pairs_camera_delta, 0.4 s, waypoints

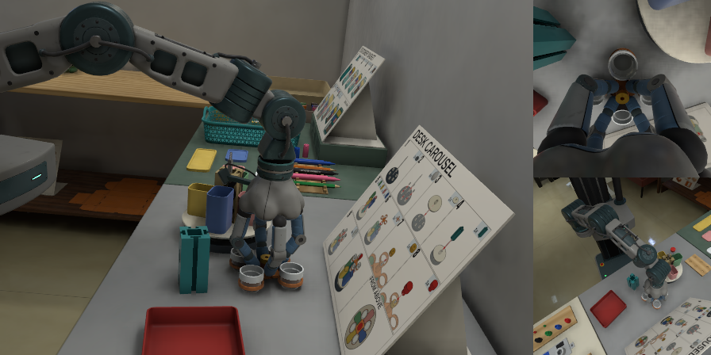R 0 145 916, -8 94 33, 96 -2 29, 23, tips 0 -21 157, 22 0 157, 0 21 158, -20 0 157. Camera 470, 8 -94 -33

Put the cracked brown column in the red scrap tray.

position x=+5 y=-132 z=-34 rotation rx=-1.1 ry=+10.0 rz=+3.7 grip=+37 thumb thumb_x=+0 thumb_y=-19 thumb_z=+0 index index_x=+19 index_y=+0 index_z=+0 middle middle_x=+0 middle_y=+19 middle_z=+0 ring ring_x=-20 ring_y=+0 ring_z=+0
